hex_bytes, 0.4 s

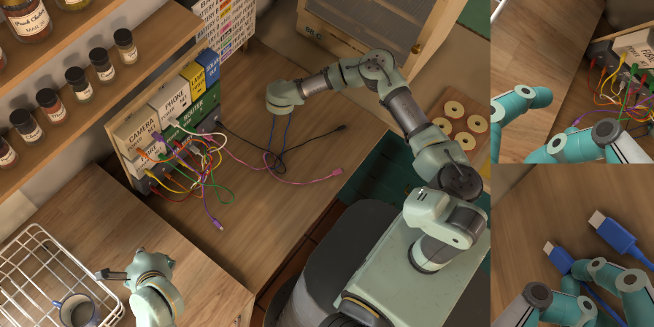R 146 1318 930, 7 77 64, -10 64 -76, 14, tips 0 27 100, 8 3 145, -8 3 146. L -197 1035 290, -28 77 58, -33 -64 69, 41, tips 0 -29 102, 24 -14 147, -25 -14 146. Base. Camera 1333, 2 89 45, 100 -2 0

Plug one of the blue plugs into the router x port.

8007C87C8800800800FF7800800800800800800800800800800800800800800800B64800800800800800800800800800800800800
